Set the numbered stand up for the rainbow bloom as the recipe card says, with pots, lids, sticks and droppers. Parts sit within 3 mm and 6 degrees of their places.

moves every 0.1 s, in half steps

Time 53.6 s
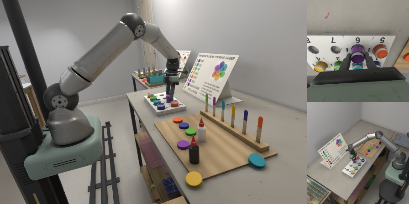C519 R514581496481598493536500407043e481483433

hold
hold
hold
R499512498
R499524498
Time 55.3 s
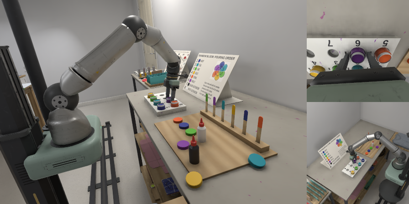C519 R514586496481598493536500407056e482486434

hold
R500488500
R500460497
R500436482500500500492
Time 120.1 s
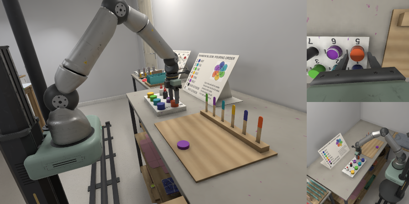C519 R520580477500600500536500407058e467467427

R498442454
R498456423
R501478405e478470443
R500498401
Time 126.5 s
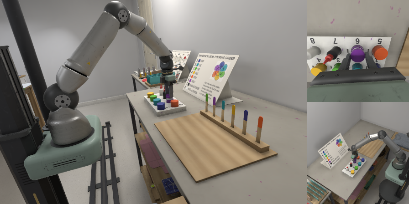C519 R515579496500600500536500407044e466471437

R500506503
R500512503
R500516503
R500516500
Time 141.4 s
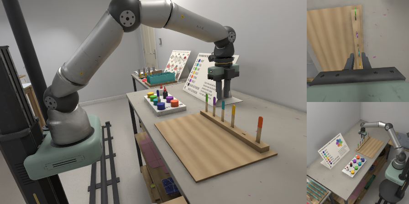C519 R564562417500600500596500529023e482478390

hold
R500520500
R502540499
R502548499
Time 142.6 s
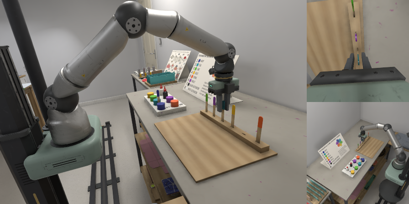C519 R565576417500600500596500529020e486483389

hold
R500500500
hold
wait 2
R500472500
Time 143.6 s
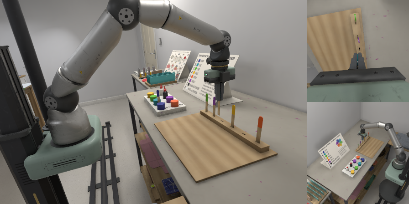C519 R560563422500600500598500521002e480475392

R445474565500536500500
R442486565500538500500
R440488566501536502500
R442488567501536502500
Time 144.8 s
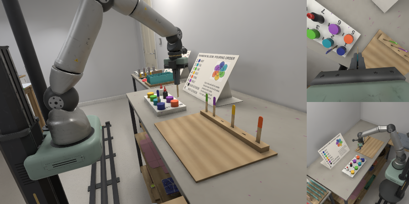C519 R523554466500600500580500440002e459458413

R442488567500536500500
R442490567500536500500
R442494565500536500500
R440500566501536502500
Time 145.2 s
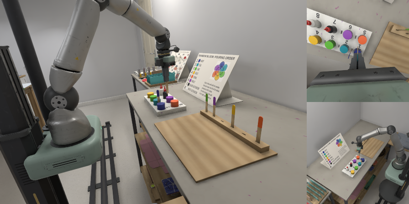C519 R510552481500600500560500420002e453456420

R440508566501538502500
R443522566500538500500
R445538562500534500500
R456556550500528500500
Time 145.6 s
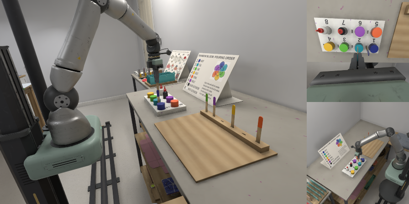C519 R497556495500600500536500407002e451457429

R470566533500520500500
R484558519501510502500
R494540508
R498518501
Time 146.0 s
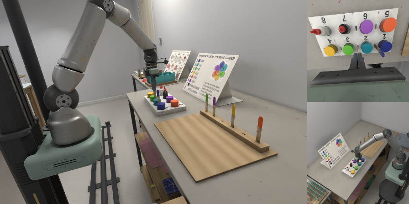C519 R493568500499600500527500404002e454461435

R500506500
hold
hold
R500500500499502498500
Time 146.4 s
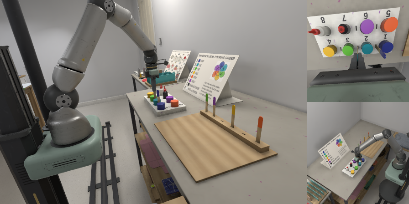C519 R493569500499600500527500404002e454461435

hold
R500500500500500500500
hold
R500502500
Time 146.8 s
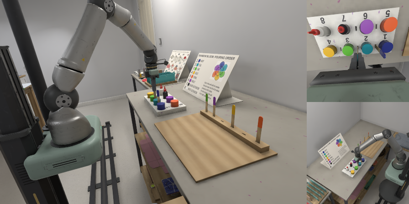C519 R493569500500600500526500404002e454461435

R498508501499500498500
R498514501496500498500
R498518501
R500520503
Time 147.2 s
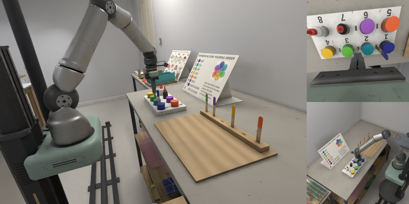C519 R493572500500600498527498404002e454463437

R500520503
R498518504
R500510503
R498506501
hold
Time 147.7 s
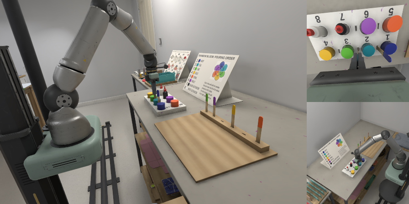C519 R493575501501600497526497404002e455464438

hold
R500500500500500500500
hold
hold
hold
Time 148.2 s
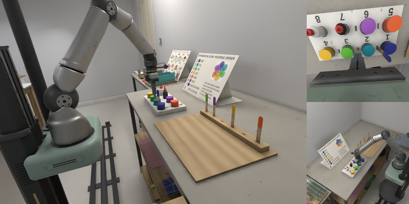C519 R493575500501600497526497404002e455464438

R501500502500500500518
hold
hold
hold
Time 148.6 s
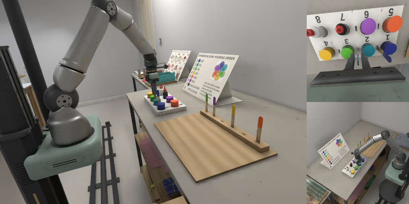C519 R493575501501600497526497404020e455464438

R500490500
R498464501501500502500
R500436500501498502500
R506414495500494500500
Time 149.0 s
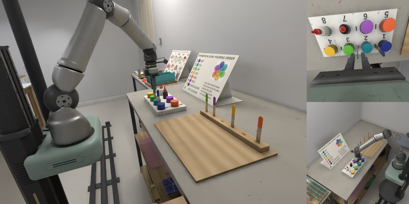C519 R493565501500600498528498404020e453461436

R517410486500488500503
R532426470501476502500
R547450460501468502500
R550472457498464501500
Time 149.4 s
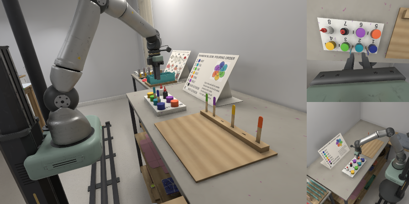C519 R501550494500600499546499411023e450457428

R550486457498462501500
R552496456500464500500
R552502456500464500500
R549506459500462500500
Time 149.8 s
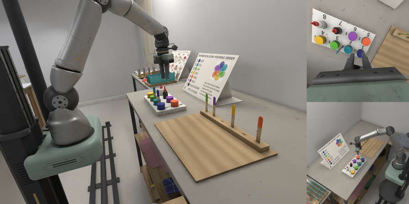C519 R512549484500600498569499428023e454458423

R550510457500464500500
R552512456500464500500
R550512457500464500500
R550512457501464502500
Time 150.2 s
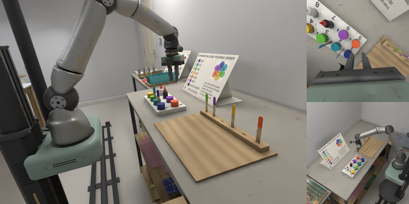C519 R523552474500600499586499449023e460460419

R550510457501464502500
R550510457500464500500
R550512457500462500500
R550512457500462500500
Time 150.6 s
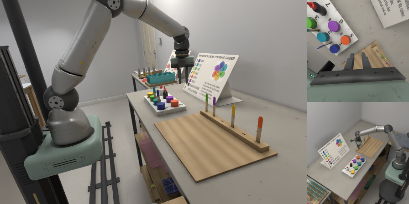C519 R534554465500600499597500476023e466463414

R552512456500464500500
R550510457502464499500
R550512457502464499500
R549512456500464500500e534526472
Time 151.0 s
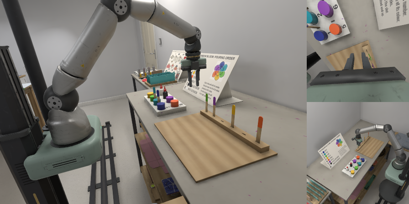C519 R545557455500600500600500504023e473468409

R549512459500466500500e534528472
R546514461500468500500
R538516468500472500500
R526518478500480500500
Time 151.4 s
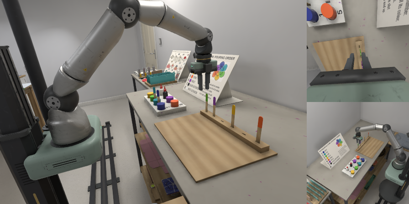C519 R554560447499600500597501526023e480474403

R515514487502490499500
R506508495500496497500
R503502497
R500500500500500500500
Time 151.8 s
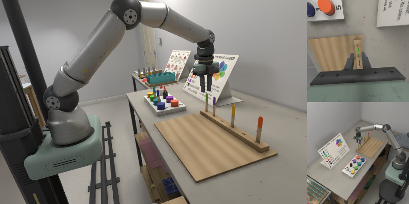C519 R556562446500600500596500529023e481475402

R500500500
hold
hold
R500520500
R500538500
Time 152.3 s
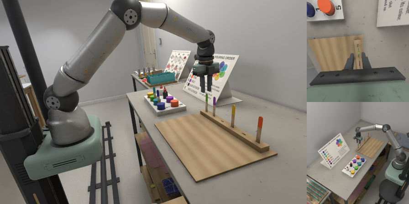C519 R556563446500600500596500529023e481476402

R500548500
R498546501
R498536501
R500526500
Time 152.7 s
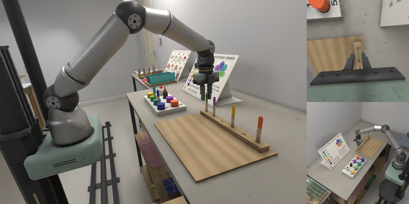C519 R555573446500600500596500529023e484479403

R500518500
R500512500
R500506500
hold
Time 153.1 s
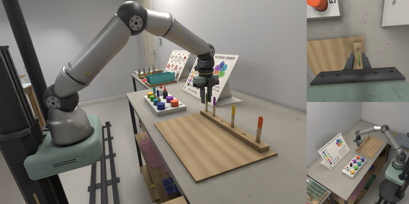C519 R555576446500600500596500529023e485480403

hold
R500500500500500500477
hold
hold
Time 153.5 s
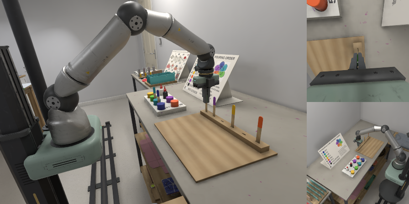C519 R556576446500600500596500529002e485480403

hold
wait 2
R500474500
R495448504500502500500
R477442522500514500500
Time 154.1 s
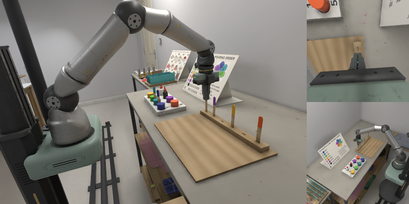C519 R555570446500600500596500529002e483478403

R458456543498528501500
R448468557498534501500
R447478558500536500500
R447486555500536500500
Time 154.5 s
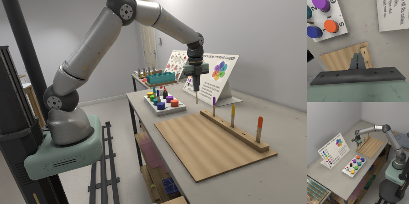C519 R545562457500600500600500505002e476471409

R445486556500536500500
R445486556500536500500
R445486556501536502500
R445488556501536502500
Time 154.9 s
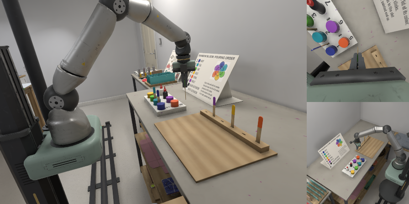C519 R533559470500600500597500477002e469466416

R447486558500536500500
R445486556500536500500
R445486556500536500500
R445486556500536500500
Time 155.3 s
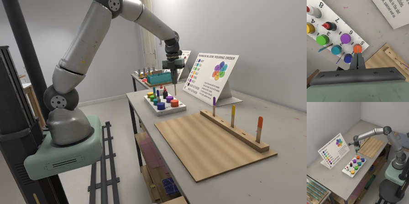C519 R522556483500600500587500451002e463463423

R444486558500536500500
R445488556500536500500
R448488557501536502500
R447488558501536502500
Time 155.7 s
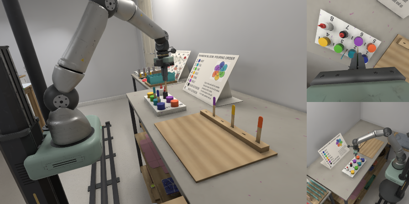C519 R510554496500600500571500429002e457461430

R445492556500536500500e483500527
R445500556500536500500
R447508555500536500500
R447518558500536500500
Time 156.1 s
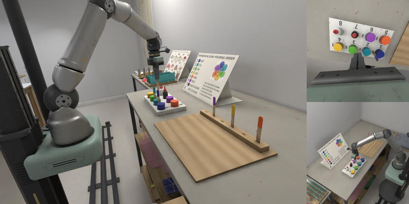C519 R498553508500600500548500412002e453462436

R447532555500536500500
R458552543500528500500
R469564531503520500500
R486556517503512500500
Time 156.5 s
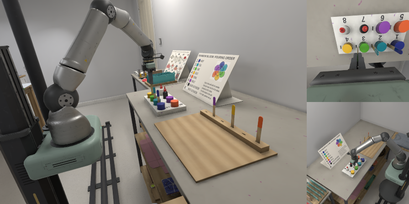C519 R489564518500600500528500404002e452465445

R494540508500504500500
R498520501
hold
hold
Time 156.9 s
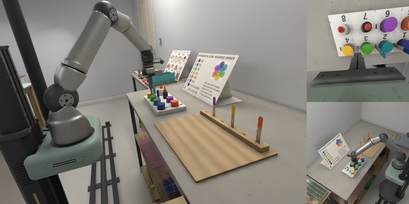C519 R488569519500600500526500404002e453467447

R500500500
hold
hold
R498506501497500500500
R500514503496500498500
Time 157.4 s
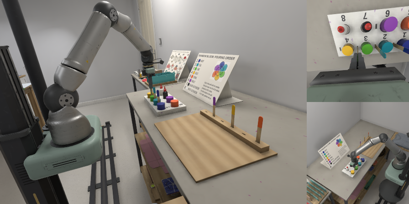C519 R488570519500600499527499404002e453468448

R498518504
R500520503499500498500
R500522503
R498520504
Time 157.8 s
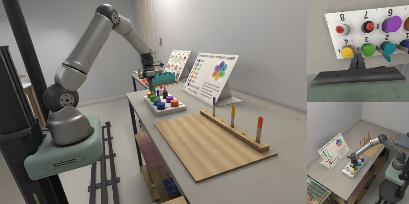C519 R488575520501600497526497404002e454470450

R498512504
hold
hold
R500500500500500500500
hold
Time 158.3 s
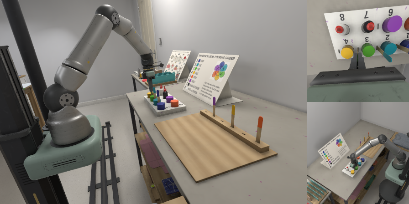C519 R488575520502600497526496404002e454470451

hold
hold
R501502502500500500518
hold
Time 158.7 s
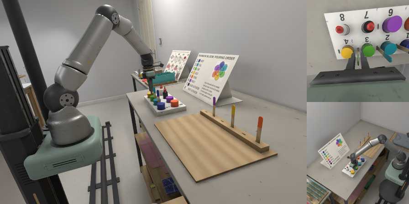C519 R488575520502600497526496404020e454470451

R500500500
hold
R498488501501500502500
R498464501
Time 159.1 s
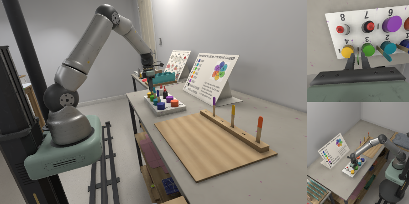C519 R488573520501600497526497404020e454470451

R502434499503500500500
R505410493502498499500
R515406477500492500503
R532420455498482501500
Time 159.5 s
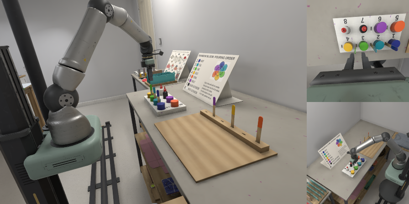C519 R490554516501600498531498405023e450464444

R548442433498474501500
R556468421500468503500
R561486414501466502500
R563500413500466500500
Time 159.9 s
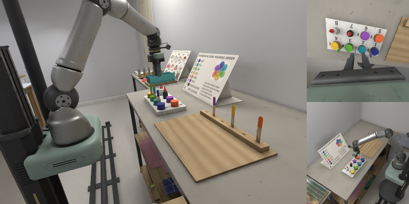C519 R502548499501600499553498415023e451459432

R561508414498466501500
R563510413498466501500
R564512412500466500500
R563510413500464500500
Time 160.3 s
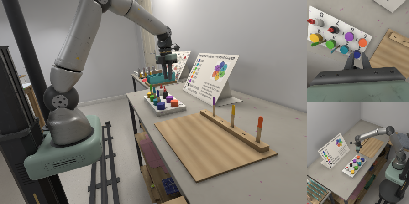C519 R516550479501600499573499432023e454457423

R563510413500464500500
R563512413500466500500
R563512413500466500500
R561510414500466500500
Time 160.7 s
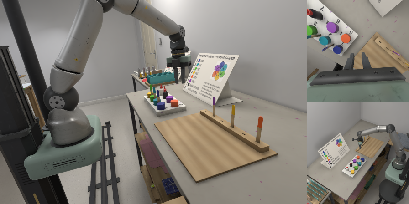C519 R530553460501600499589499454023e459458415

R562510412500464500500
R563510413498464501500e534518456
R563510413498466501500
R563510413500466500500
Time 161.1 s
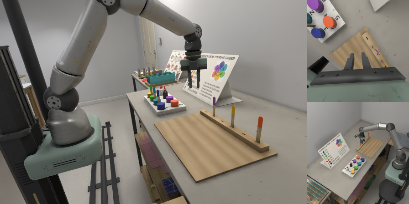C519 R543555440500600499598500479023e466462405

R563510413502466499500
R563512413500466500500
R561512414500466500500
R561510414500466500500
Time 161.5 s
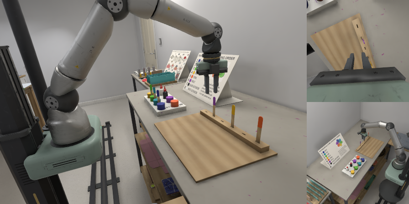C519 R556557421500600500600500505023e474468396

R561510414500466500500
R555514422500468500500
R545516436499474498500
R532518457500484497500
